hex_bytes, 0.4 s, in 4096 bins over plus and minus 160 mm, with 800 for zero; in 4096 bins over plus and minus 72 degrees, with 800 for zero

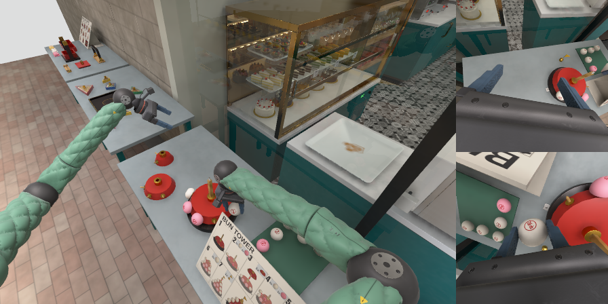R 17 807 509, 15 98 -9, -94 17 30, 55. L -287 626 884, 75 64 18, 23 0 -97, 110. Base. Camera 998, -1 69 72, 100 1 0

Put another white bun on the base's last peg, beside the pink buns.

81C9EB886909764695976800800800800800800000800800800
